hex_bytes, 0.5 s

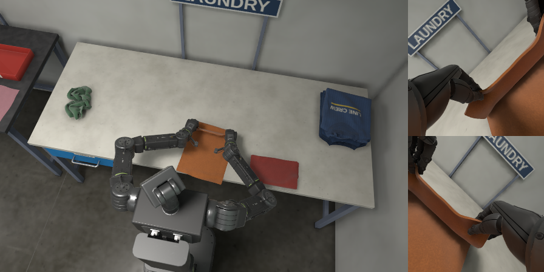R 168 1584 809, 3 90 44, 5 -44 90, 0, tips 14 33 106, 19 47 107, 4 44 107, -11 38 103, -23 40 92. L -9 1583 864, 18 90 40, -37 44 -82, 0, tips 12 -32 106, 17 -42 106, 3 -41 107, -11 -38 102, -23 -40 92. Base. Camera 2467, 2 89 45, 100 -2 0

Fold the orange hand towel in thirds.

84A68182A7377F37F8FE58008008008008008008008008008008008008008008008349818388AB7FB803FFF800800800800800800800800800800800800800800800800800800
